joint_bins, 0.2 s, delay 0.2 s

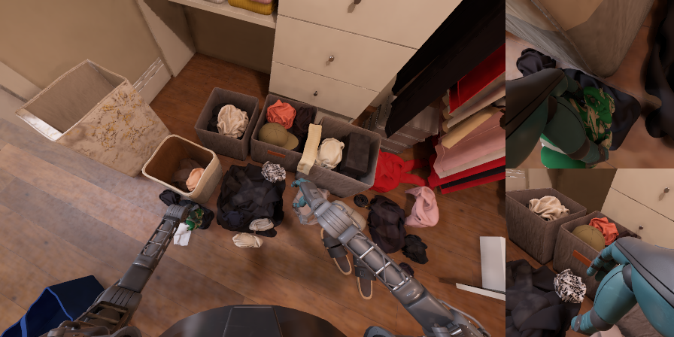R joints -20 45 -23 132 6 -53 56, 370 -177 454, 7 26 -96, 100 -2 7, 64, tips 15 7 124, 21 86 125, 4 87 125, -13 87 122. L joints -9 24 -18 72 18 -52 48, 309 322 152, -40 -29 -87, -71 -50 49, 68, tips 15 -9 125, 21 -96 126, 4 -86 127, -12 -90 122. Torso joints 11. Base. Head 0 69. Camera 216 0 1150, 36 0 -93, 0 -100 0

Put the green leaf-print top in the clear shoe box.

128 128 128 128 128 128 128 171 128 128 128 128 128 128 128 128 128 128 128 128 121 145 125 158 140 115 108 139 128 128 128 128 128 128 128 128 128 128 128 128 128 128 128 128 128 128
